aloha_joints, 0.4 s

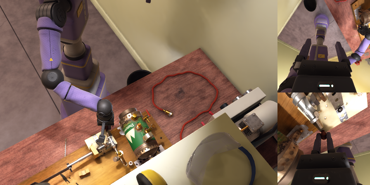R joints 24 65 -38 72 68 -70 -106, 304 -417 97, 2 -5 -100, -97 -25 -1, 15. L joints 135 -12 -128 27 149 -111 35, 379 -12 521, 0 0 -100, 0 -100 0, 68. Torso joints 531. Camera 484 -859 1281, -6 48 -88, 97 22 5
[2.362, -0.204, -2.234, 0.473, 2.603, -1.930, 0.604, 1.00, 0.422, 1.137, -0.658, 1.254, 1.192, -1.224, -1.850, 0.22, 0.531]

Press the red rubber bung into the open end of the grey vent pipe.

[2.361, -0.206, -2.234, 0.470, 2.603, -1.931, 0.604, 1.00, 0.467, 1.089, -0.662, 1.144, 1.190, -1.228, -1.927, 0.00, 0.531]
